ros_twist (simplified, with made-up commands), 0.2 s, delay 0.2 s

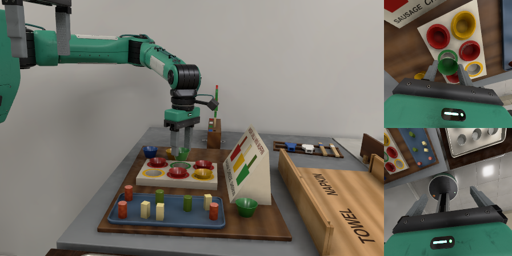R 444 -170 366, 0 0 -100, 0 -100 0, 110. L 605 217 85, -1 0 -100, -43 -90 1, 50. Base. Camera 786 -683 386, -16 95 -25, 98 18 4

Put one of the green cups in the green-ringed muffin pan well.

right_twist: {linear: {x: 0.000, y: 0.000, z: 0.000}, angular: {x: 0.00, y: 0.00, z: 0.00}}
right_gripper: {position: 0.110}
left_twist: {linear: {x: -0.004, y: 0.005, z: -0.089}, angular: {x: 0.00, y: 0.00, z: 0.00}}
left_gripper: {position: 0.048}
cmd_vel: {linear: {x: 0.000, y: 0.000}, angular: {z: 0.00}}
